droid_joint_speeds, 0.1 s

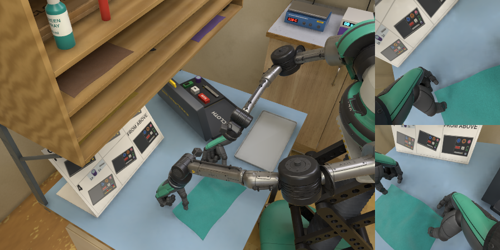R joints 57 32 -80 94 39 -55 108, 496 15 847, -8 61 -79, 86 -36 -36, 35, tips 15 12 125, 15 82 125, 7 43 73, -10 41 65, -22 39 59. L joints 82 18 -107 44 90 -54 4, 620 172 845, -29 25 -92, -86 36 37, 32, tips 15 -13 124, 15 -78 125, 6 -42 73, -10 -40 65, -21 -39 58. Torso joints 321. Base. Camera 536 775 1846, 6 -70 -71, -100 -8 0

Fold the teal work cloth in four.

[0.02, 0.03, 0.02, 0.09, 0.02, -0.07, 0.02, 0.63, 0.000, 0.000, 0.000, 0.000, 0.000, 0.000, 0.000, 0.000, 0.000, 0.000, 0.000, 0.000, 0.000, 0.000, 0.000, 0.08, 0.11, -0.01, 0.21, -0.04, -0.04, 0.10, 0.60, 0.000, 0.000, 0.000, -0.001, -0.010, 0.005, 0.000, 0.000, 0.000, 0.000, 0.000, 0.000, 0.000, 0.000, 0.000, 0.000, 0.000, 0.000, 0.00]
